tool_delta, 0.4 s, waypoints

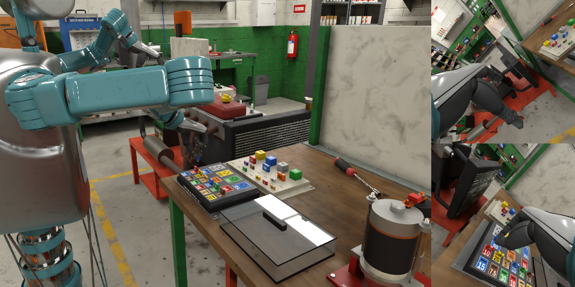R -64 388 923, 9 99 5, 90 -10 43, 0, tips 15 40 124, 16 55 126, 7 45 63. L -239 192 1179, 0 100 0, -87 0 -49, 96, tips 15 12 123, 21 -106 124, 4 -106 125. Base. Camera 480, -1 36 93, 100 2 0

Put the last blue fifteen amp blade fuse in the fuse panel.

R493460522501499502500t502514495i502486495m500500500 L500500500500500500500 B500500500
